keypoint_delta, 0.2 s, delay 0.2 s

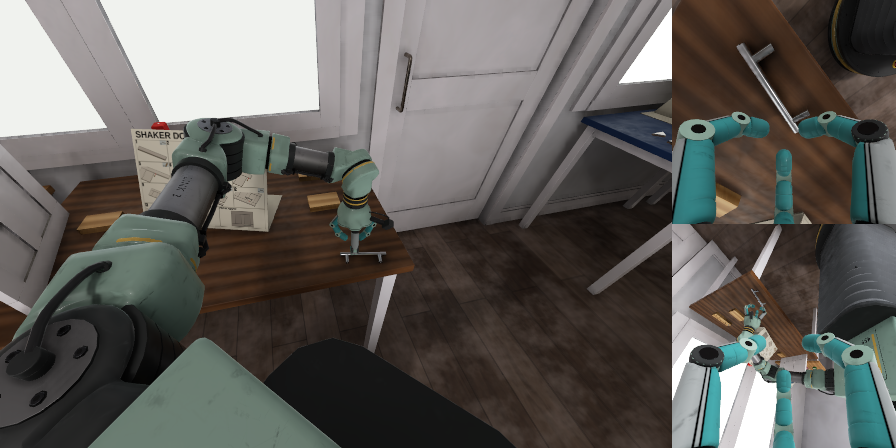R 365 113 128, -49 82 31, -66 -12 -74, 46, tips 0 -31 147, 27 15 147, -27 15 147. L 46 537 476, 0 100 0, 1 0 -100, 34, tips 0 25 133, 22 -13 133, -22 -13 133. Base. Head 32 44. Camera 592, 0 70 72, 100 0 0

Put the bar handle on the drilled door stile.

R500500500503501504497500497t500499499i500500500m500500500 L502550501499501496498501505t500499500i500500500m500500500 B500500500
